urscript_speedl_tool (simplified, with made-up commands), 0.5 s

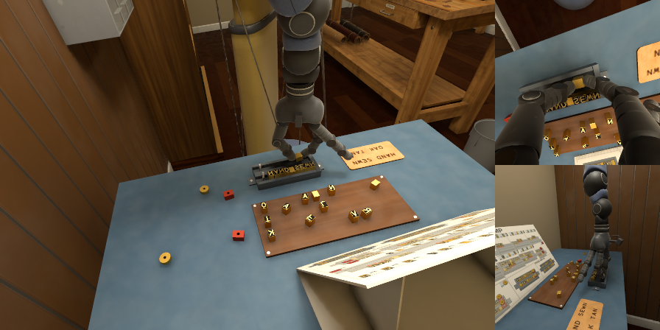R 88 475 544, 0 100 0, 99 0 -16, 65, tips 0 -16 177, 15 18 178, -15 125 156. Base. Camera 528, -7 68 73, 100 10 0

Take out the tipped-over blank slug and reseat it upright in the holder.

speedl(in_tool([-0.057, 0.091, -0.058, 0.00, 0.00, -1.09]), a=5)
rq_move(172)
set_thumb([0.000, 0.000, 0.000])
set_index([0.000, 0.000, 0.000])
set_middle([0.000, 0.000, 0.000])
set_base([0.000, 0.000, 0.000])
